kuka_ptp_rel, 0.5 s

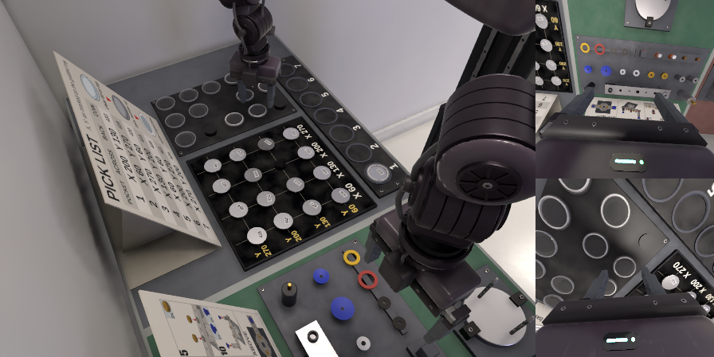R joints 63 69 -110 107 -48 -21 77, 322 -321 57, 0 0 -100, -71 71 0, 60. L joints 101 62 -117 113 -72 -2 139, 417 285 236, 0 0 -100, 0 100 0, 110. Torso joints 945. Base. Camera 658 396 742, -28 -55 -79, -88 47 -2

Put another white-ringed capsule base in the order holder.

R: PTP_REL {A1 -2.64, A2 -2.66, A3 -0.53, A4 -3.82, A5 3.35, A6 0.09, A7 -1.36}
